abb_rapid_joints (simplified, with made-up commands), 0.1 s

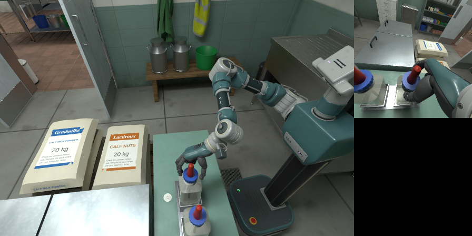R joints 115 24 -104 103 69 -75 119, 587 46 257, 18 34 -92, 89 -46 0, 64, tips 15 7 124, 24 86 125, 6 87 125, -10 40 65, -22 39 57. Torso joints 595. Camera 699 354 890, -14 -69 -71, -97 22 -2
MoveAbsJ [115.5,23.8,-103.7,103.0,69.4,-74.8,119.0], v10, fine, tool0;
g_MoveTo 64.0;
Set_thumb [15.2,7.4,124.4];
Set_index [23.6,86.2,125.4];
Set_middle [5.9,86.7,125.2];
Set_ring [-10.0,40.2,64.7];
Set_little [-21.7,39.4,56.6];
Set_torso [594.7];

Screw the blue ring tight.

MoveAbsJ [111.8,31.8,-101.5,102.4,74.0,-57.8,90.5], v400, fine, tool0;
Set_thumb [15.2,7.3,124.3];
Set_index [23.6,86.3,125.5];
Set_middle [5.9,86.9,125.2];
Set_ring [-10.0,40.2,65.7];
Set_little [-20.7,39.1,57.9];
Set_torso [596.3];
